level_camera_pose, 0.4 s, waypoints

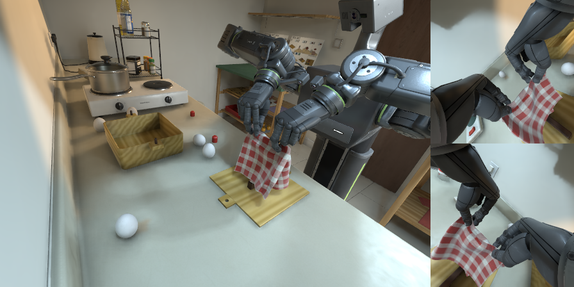R 112 230 452, 0 98 -18, -66 -13 -74, 0, tips 16 26 104, 21 39 105, 5 37 105, -8 36 47, -18 35 42. L 156 230 388, -15 99 7, 93 12 34, 0, tips 13 -28 105, 19 -40 105, 4 -41 104, -8 -36 47, -18 -35 42. Base. Camera 403, 4 52 86, 100 -7 0
R528558363500598482434487426000t500500500i500500500m500500500r500500500l500500500 L539557347485599507593512534000t500500500i500500500m500500500r500500500l500500500 B500500500

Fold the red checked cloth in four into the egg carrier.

R512555377500598483433487427000t500521492i494488494m499491494r500499500l501499501 L523555361484598506593513534000t502477491i497511495m500509495
